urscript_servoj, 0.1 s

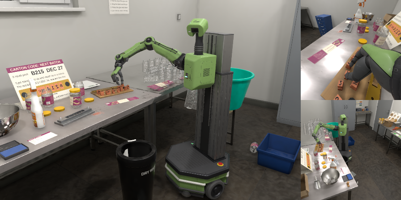R joints -37 119 76 55 123, 491 -414 74, -18 43 -88, 92 39 0, 12, tips 15 27 125, 15 65 125, 6 44 75, -10 40 66. Torso joints 464. Base. Camera 1161 1433 614, -43 -84 -33, -89 46 -1
servoj([-0.6411, 2.0813, 1.3296, 0.9639, 2.1507])
rq_move(223)
set_thumb([0.015, 0.027, 0.125])
set_index([0.015, 0.065, 0.125])
set_middle([0.006, 0.044, 0.075])
set_ring([-0.010, 0.040, 0.066])
set_torso([0.464])
set_base([0.000, 0.000, 0.0000])

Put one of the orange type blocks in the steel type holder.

servoj([-0.6610, 2.0726, 1.3542, 0.9223, 2.1267])
set_index([0.014, 0.066, 0.125])
set_base([0.000, 0.000, -0.0003])
